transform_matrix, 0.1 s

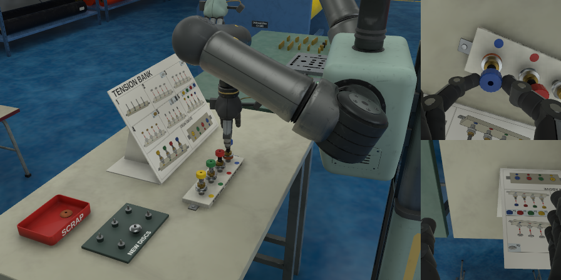R 528 -400 304, 0 0 -100, 0 100 0, 126, tips 0 -75 145, 23 74 147, 0 74 147, -23 74 147. L 404 -113 90, 0 -3 -100, -18 98 -3, 22, tips 0 20 144, 23 -94 137, 0 -19 146, -23 -88 140. Base. Camera 89 1028 701, 27 -84 -46, -95 -30 -1
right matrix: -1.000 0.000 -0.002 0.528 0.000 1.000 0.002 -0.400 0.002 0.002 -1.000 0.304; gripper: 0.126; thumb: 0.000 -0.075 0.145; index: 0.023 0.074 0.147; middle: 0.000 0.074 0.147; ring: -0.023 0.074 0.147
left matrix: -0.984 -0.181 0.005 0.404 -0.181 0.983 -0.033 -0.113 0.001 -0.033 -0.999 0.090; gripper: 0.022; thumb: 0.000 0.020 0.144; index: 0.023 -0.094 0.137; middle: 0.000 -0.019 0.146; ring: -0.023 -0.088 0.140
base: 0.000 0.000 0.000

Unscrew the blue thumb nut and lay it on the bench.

right matrix: -1.000 0.000 -0.001 0.528 0.000 1.000 0.001 -0.400 0.001 0.001 -1.000 0.304
left matrix: -0.984 -0.177 0.005 0.404 -0.177 0.984 -0.032 -0.113 0.001 -0.032 -0.999 0.090; gripper: 0.007; thumb: 0.000 0.017 0.143; middle: 0.000 -0.013 0.145; ring: -0.023 -0.087 0.140
